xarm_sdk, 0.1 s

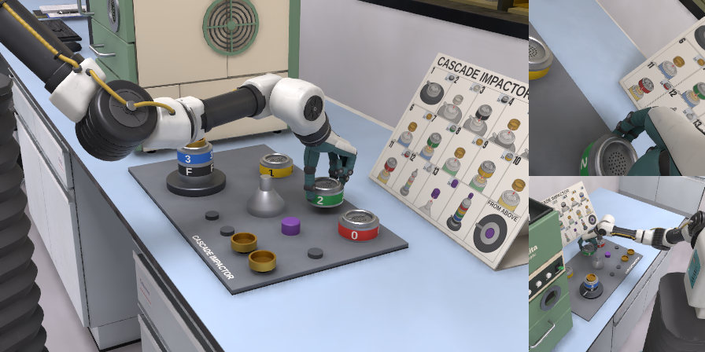R 499 -533 56, 0 0 -100, 99 -13 0, 64, tips 15 8 124, 24 87 125, 6 87 125, -9 40 59, -21 39 54. Base. Camera -551 -1095 581, 77 51 -39, 56 -83 0
arm.set_servo_cartesian([498.6, -533.0, 55.6, 179.8, -0.2, 82.3])
arm.set_gripper_position(568)
arm.move_thumb(15.2, 8.0, 124.4)
arm.move_index(23.6, 87.1, 125.3)
arm.move_middle(5.7, 87.4, 125.0)
arm.move_ring(-9.5, 40.0, 59.4)
arm.move_little(-20.9, 39.4, 54.3)
base.move(0.0, 0.0, 0.0)

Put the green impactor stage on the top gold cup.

arm.set_servo_cartesian([501.4, -497.9, 91.6, 179.9, -0.2, 82.3])
arm.set_gripper_position(437)
arm.move_thumb(16.4, 35.8, 120.2)
arm.move_index(22.4, 73.9, 124.6)
arm.move_middle(5.8, 72.9, 122.3)
arm.move_ring(-9.5, 41.0, 57.4)
arm.move_little(-20.9, 40.4, 52.3)
base.move(0.1, 0.0, 0.0)
